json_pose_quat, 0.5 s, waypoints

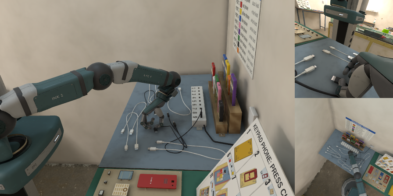R 450 345 5, 11 -45 -88, -97 -23 0, 5, tips 17 32 107, 18 61 108, 6 43 74. Base. Camera 619 -487 606, -19 87 -46, 98 15 -11
{"arm": {"position": [0.450, 0.345, 0.005], "rotation": [0.148, 0.761, -0.603, 0.190], "gripper": 0.005, "thumb": [0.017, 0.032, 0.107], "index": [0.018, 0.061, 0.108], "middle": [0.006, 0.043, 0.074]}, "base": [0.000, 0.000, 0.000]}

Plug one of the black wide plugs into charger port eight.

{"arm": {"position": [0.456, 0.347, 0.000], "rotation": [0.149, 0.758, -0.606, 0.189], "gripper": 0.007, "thumb": [0.016, 0.030, 0.105], "middle": [0.006, 0.044, 0.073]}, "base": [0.000, 0.000, -0.001]}
